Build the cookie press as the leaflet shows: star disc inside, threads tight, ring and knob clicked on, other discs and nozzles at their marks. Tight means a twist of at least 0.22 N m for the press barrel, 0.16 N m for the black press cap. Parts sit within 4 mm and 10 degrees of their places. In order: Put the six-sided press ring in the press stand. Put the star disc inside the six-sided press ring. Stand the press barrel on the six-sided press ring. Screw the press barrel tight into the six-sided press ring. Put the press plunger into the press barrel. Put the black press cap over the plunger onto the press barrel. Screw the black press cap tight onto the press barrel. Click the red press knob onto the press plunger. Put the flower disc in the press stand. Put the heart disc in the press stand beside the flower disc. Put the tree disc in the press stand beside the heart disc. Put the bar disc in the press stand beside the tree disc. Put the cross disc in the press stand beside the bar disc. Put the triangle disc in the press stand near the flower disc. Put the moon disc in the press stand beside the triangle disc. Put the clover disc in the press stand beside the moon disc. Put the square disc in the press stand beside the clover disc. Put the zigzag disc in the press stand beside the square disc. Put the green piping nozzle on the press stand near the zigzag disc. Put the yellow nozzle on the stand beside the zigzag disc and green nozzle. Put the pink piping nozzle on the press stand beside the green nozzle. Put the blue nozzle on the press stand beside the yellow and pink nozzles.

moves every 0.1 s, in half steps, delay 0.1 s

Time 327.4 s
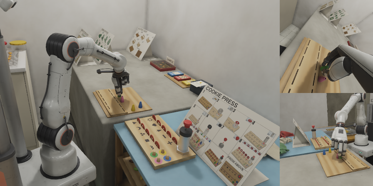C526 R476659581515599501490501600008t521553676i534582678m508583678r486559580l469559573e430557462

hold
hold
hold
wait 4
R504480489500504500500
R512462477500510500500
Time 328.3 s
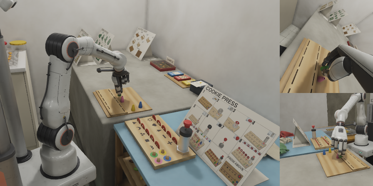C526 R476658580515599500491501600008t521553676i534582678m508583678r486560580l469559573e430557461

R523448454503518501500
R533446432501526502500
R543452415500536500500
R547466406499544498500
R551482400499548498500
